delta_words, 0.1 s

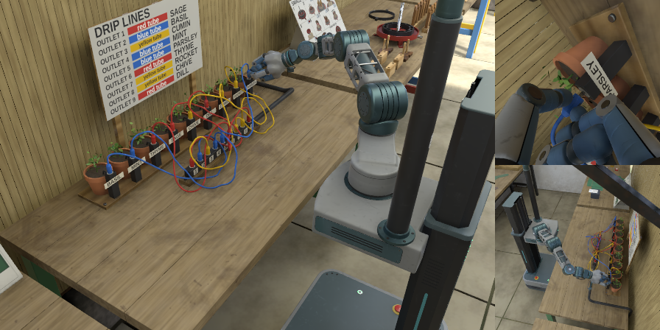R 4 791 1745, -84 47 28, -29 5 -96, 3, tips 0 -22 159, -17 0 123, 0 1 149, 23 0 94. Base. Camera 916, -1 58 82, 100 1 0

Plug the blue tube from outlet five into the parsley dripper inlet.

R down 3 close 3t500517491i494500490m500488492r501500505 B500500500
